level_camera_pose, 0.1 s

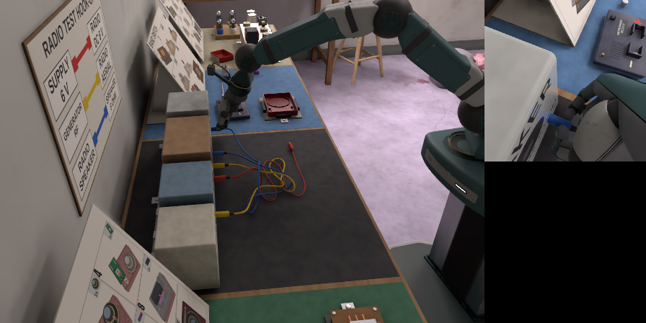R -89 614 1043, -37 76 -53, -3 56 83, 2, tips 18 35 106, 18 58 108, 7 45 62. Base. Camera 655, -2 57 82, 100 3 0
R478654511463576447497556583002t500500500i500500500m500500500 B500500500

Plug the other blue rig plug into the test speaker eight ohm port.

R478654511463576447497556583009t500494500i499506499m500500503
